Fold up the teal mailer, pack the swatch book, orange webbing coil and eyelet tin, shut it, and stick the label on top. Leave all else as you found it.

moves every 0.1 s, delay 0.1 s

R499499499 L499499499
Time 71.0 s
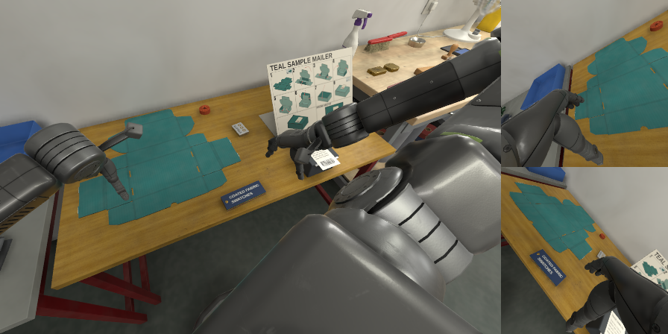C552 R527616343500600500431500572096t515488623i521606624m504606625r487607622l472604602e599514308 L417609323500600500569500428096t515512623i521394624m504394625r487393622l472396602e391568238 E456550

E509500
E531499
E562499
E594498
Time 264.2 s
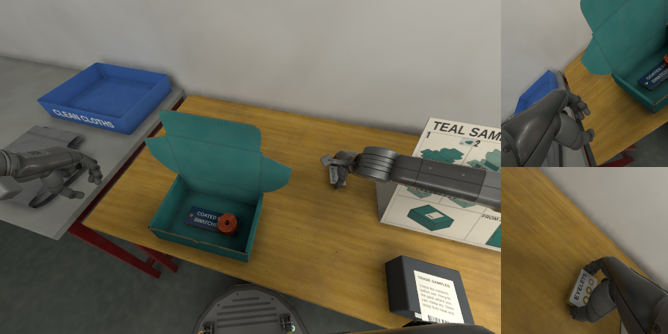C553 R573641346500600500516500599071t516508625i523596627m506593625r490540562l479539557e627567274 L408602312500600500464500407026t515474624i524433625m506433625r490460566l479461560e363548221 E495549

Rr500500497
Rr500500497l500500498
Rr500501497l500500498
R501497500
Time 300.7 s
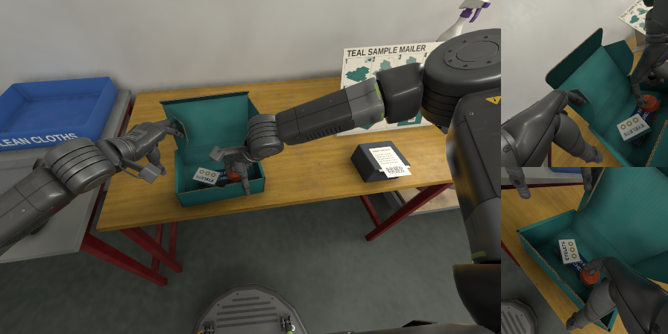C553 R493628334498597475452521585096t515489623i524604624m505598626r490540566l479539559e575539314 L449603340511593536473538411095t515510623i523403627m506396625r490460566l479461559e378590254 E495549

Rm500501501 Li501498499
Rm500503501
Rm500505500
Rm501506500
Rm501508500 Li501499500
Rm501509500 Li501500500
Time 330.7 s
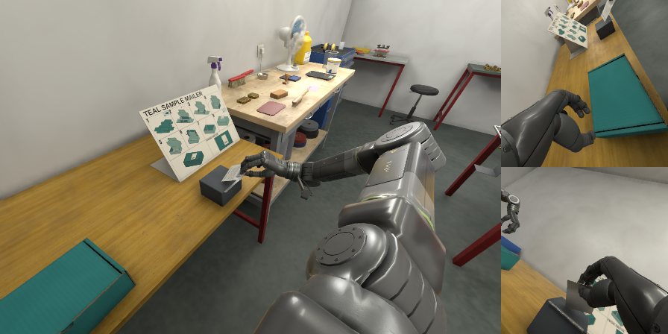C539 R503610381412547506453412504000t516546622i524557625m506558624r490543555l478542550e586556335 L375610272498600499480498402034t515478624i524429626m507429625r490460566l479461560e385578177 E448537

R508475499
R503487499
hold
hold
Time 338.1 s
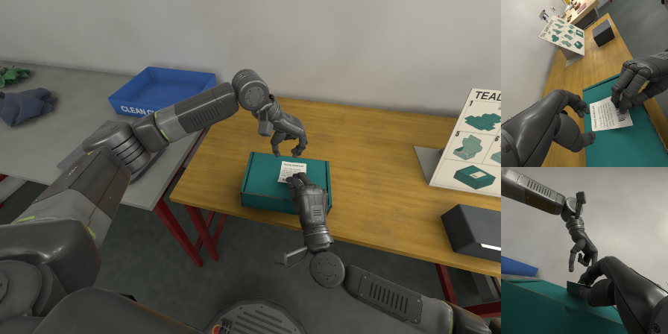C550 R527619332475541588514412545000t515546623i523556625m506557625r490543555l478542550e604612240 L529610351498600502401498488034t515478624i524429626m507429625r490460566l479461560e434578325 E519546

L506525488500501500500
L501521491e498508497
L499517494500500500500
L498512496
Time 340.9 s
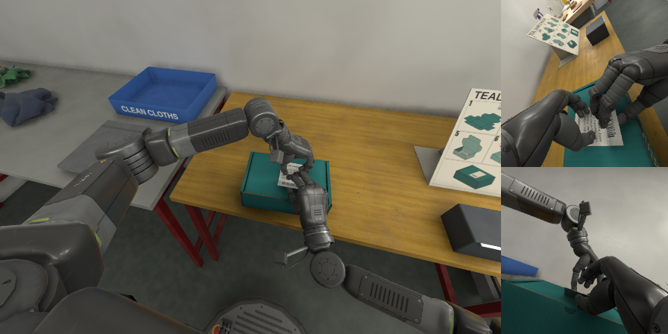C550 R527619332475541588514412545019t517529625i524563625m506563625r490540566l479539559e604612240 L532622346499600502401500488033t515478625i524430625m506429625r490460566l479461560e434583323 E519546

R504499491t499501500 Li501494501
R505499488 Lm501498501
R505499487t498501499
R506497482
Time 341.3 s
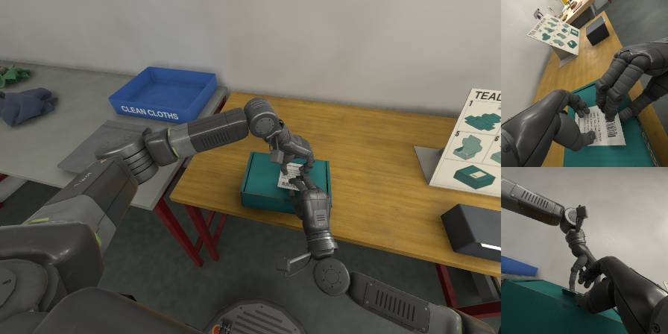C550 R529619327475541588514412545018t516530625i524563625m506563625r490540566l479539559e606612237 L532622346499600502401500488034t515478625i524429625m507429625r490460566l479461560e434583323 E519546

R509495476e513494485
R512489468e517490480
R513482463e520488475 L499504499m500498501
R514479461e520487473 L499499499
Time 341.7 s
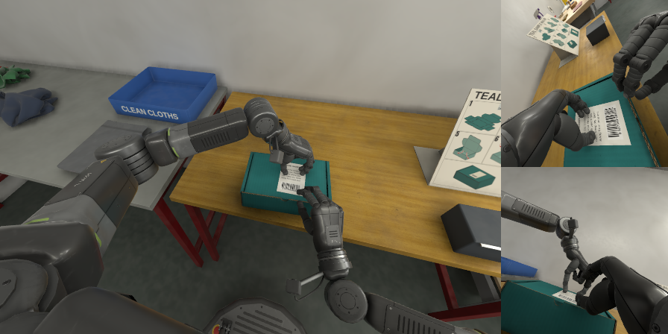C550 R533614314475541588514412545017t515530624i524563625m506563625r490540566l479539559e613608228 L532622346499600502401500488034t515478625i524429625m507428625r490460566l479461560e434583323 E519546

R513481462e518486473 L499493497i500494501
R508487476 L498489489i500496500
R502495492 L495489480i499503499m500501499
L493497475i500505499m500502499
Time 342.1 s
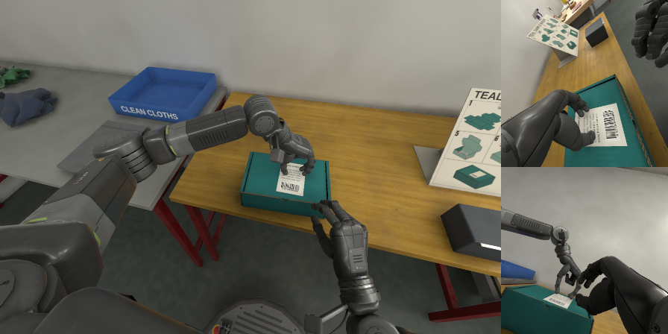C550 R537609304475541588514412545017t515530624i524563625m506563625r490540566l479539559e618604220 L530619341498600502401498488037t515478625i524424626m507427626r490460566l479461560e432582323 E519546

L494504476
L497510484i500502500
L499511495
L500508499
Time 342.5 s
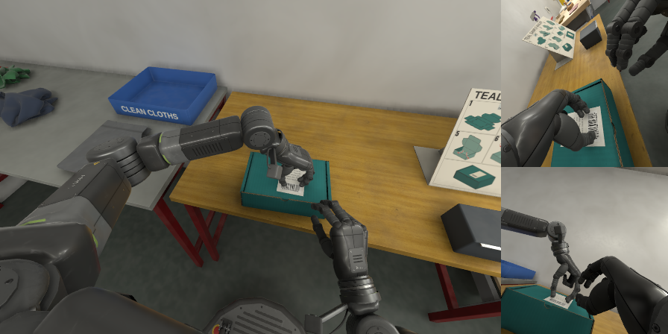C550 R537609304475541588514412545017t515530624i524563625m506563625r490540566l479539559e618604221 L529622335498600502401498488034t515478625i524429625m507429625r490460566l479461560e430584322 E519546

L500502500
L499497500
L499491503
L503488517
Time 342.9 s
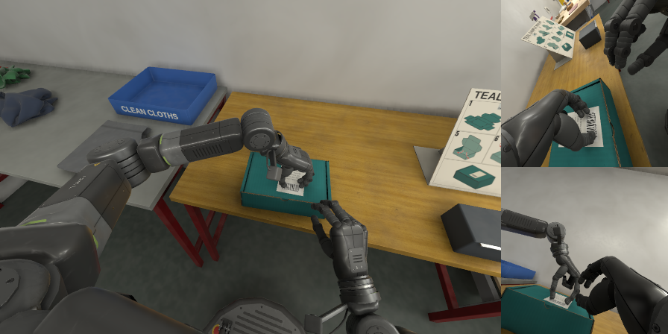C550 R537609304475541588514412545017t515530624i524563625m506563625r490540566l479539559e618604220 L529620336498600502401498488034t515478625i524429625m507429625r490460566l479461560e430584322 E519546

L507490532
L508497540
L507503539
L504509524
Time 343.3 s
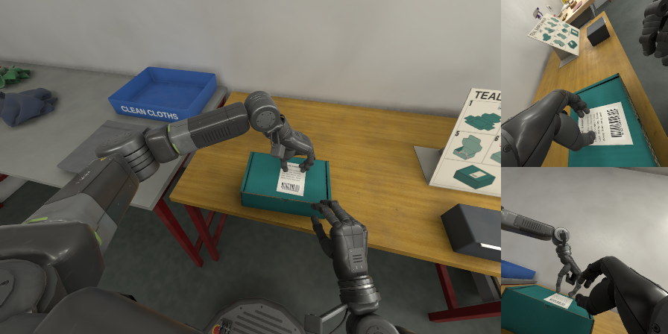C550 R537609304475541588514412545017t515530624i524563625m506563625r490540566l479539559e618604220 L532620352498600501401498488034t515478625i524429625m507429625r490460566l479461560e436582324 E519546

L501511507
L499508499
hold
L498499499
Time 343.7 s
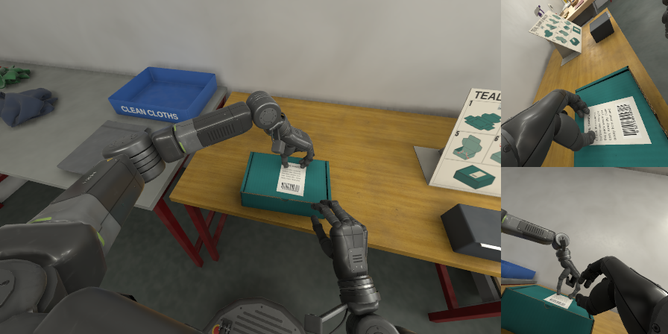C550 R537609304475541588514412545017t515530624i524563625m506563625r490540566l479539559e618604221 L533622353499600502401499488034t515478625i524429625m507429625r490460566l479461560e437583324 E519546

L498491498
L497478496e496487504
L493467494
L482467492
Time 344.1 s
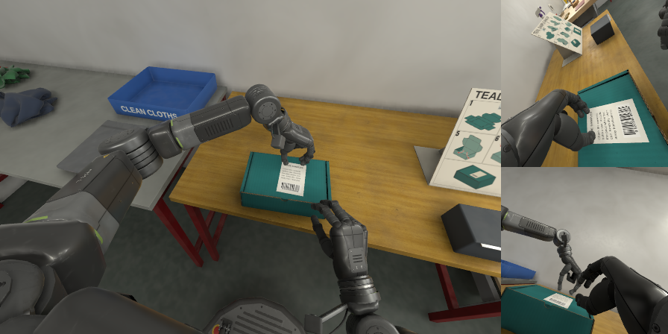C550 R537609304475541588514412545017t515530624i524563625m506563625r490540566l479539559e618604220 L531614351498600502401498488034t515478625i524429625m507429625r490460566l479461560e436578325 E519546

L471472492
L465476492
L463477492
L463478491
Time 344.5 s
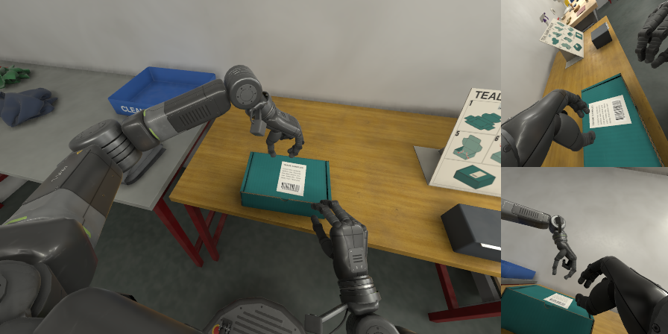C550 R537609304475541588514412545017t515530624i524563625m506563625r490540566l479539559e618604220 L518603348498600502401498488034t515478625i524429625m507429625r490460566l479461560e423574323 E519546

L463478491
L463478491
L466479492
L480487495
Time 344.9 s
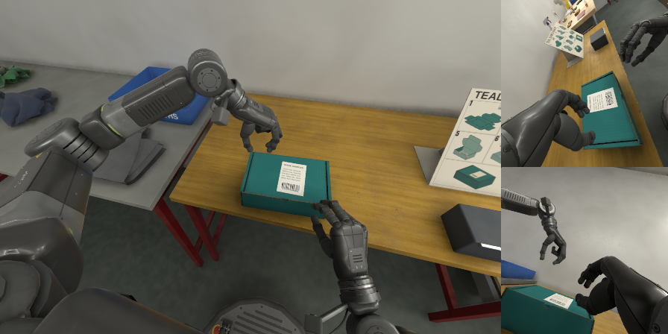C550 R537609304475541588514412545017t515530624i524563625m506563625r490540566l479539559e618604221 L501593345498600503401499488034t515478625i524429625m507429625r490460566l479461560e410570319 E519546

L494495498
hold
L501500500
hold
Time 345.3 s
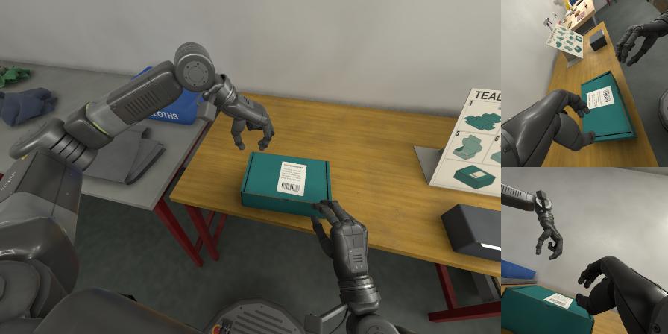C550 R537609304475541588514412545017t515530624i524563625m506563625r490540566l479539559e618604220 L500593344498600502401498488034t515478625i524429625m507429625r490460566l479461560e408569318 E519546

hold
hold
L499499499
R500500499
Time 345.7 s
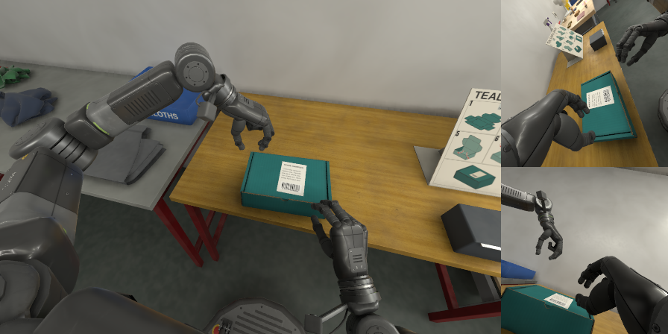C550 R537609304475541588514412545017t515530624i524563625m506563625r490540566l479539559e618604220 L500593344498600502401498488034t515478625i524429625m507429625r490460566l479461560e408569318 E519546

hold
hold
R500499500
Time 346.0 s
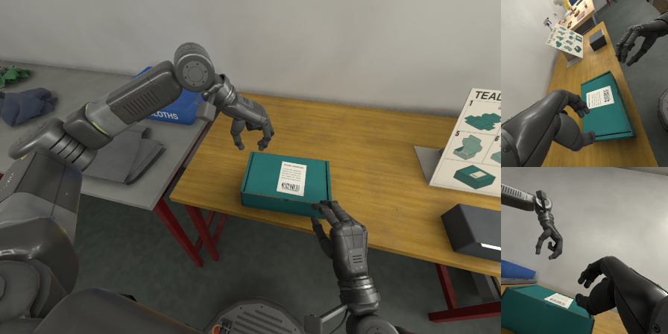C550 R537609304475541588514412545017t515530624i524563625m506563625r490540566l479539559e618604220 L500593344498600502401498488034t515478625i524429625m507429625r490460566l479461560e408569318 E519546

done
